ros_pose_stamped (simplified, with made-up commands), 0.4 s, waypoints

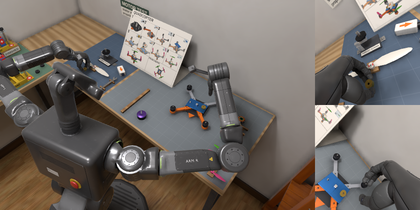R 544 -360 166, 0 0 -100, 100 8 0, 26, tips 15 26 125, 24 67 126, 6 67 126, -10 40 66, -21 39 59. L 528 367 47, 0 0 -100, -100 3 0, 16, tips 15 -31 124, 24 -62 125, 6 -62 125, -10 -41 59, -21 -40 53. Base. Camera -240 -455 935, 59 28 -76, 42 -91 0
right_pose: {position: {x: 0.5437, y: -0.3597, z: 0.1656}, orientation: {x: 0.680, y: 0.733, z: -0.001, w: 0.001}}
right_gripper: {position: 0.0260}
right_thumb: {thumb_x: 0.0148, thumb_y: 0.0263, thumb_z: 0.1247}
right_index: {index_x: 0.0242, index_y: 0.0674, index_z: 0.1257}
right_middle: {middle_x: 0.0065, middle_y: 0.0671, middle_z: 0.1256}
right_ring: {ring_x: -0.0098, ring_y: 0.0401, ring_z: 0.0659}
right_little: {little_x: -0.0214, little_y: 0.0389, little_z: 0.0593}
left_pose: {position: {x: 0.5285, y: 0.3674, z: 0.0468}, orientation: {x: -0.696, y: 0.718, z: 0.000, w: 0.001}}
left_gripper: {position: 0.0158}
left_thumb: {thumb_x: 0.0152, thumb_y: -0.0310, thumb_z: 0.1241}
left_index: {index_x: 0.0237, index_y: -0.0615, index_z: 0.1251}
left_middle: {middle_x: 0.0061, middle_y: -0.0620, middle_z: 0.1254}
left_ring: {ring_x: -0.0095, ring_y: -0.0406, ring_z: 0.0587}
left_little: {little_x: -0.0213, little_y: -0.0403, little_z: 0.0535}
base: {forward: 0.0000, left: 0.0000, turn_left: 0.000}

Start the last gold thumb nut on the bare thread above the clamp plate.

right_pose: {position: {x: 0.5437, y: -0.3597, z: 0.1656}, orientation: {x: 0.680, y: 0.733, z: -0.001, w: 0.000}}
right_gripper: {position: 0.0258}
right_thumb: {thumb_x: 0.0152, thumb_y: 0.0262, thumb_z: 0.1246}
right_index: {index_x: 0.0242, index_y: 0.0673, index_z: 0.1257}
right_middle: {middle_x: 0.0064, middle_y: 0.0677, middle_z: 0.1253}
right_ring: {ring_x: -0.0099, ring_y: 0.0404, ring_z: 0.0658}
right_little: {little_x: -0.0213, little_y: 0.0391, little_z: 0.0593}
left_pose: {position: {x: 0.5285, y: 0.3677, z: 0.0606}, orientation: {x: -0.696, y: 0.718, z: 0.001, w: 0.001}}
left_gripper: {position: 0.0139}
left_thumb: {thumb_x: 0.0152, thumb_y: -0.0324, thumb_z: 0.1240}
left_index: {index_x: 0.0234, index_y: -0.0604, index_z: 0.1247}
left_middle: {middle_x: 0.0060, middle_y: -0.0613, middle_z: 0.1250}
left_ring: {ring_x: -0.0099, ring_y: -0.0410, ring_z: 0.0611}
left_little: {little_x: -0.0213, little_y: -0.0403, little_z: 0.0549}
base: {forward: 0.0000, left: 0.0001, turn_left: 0.000}
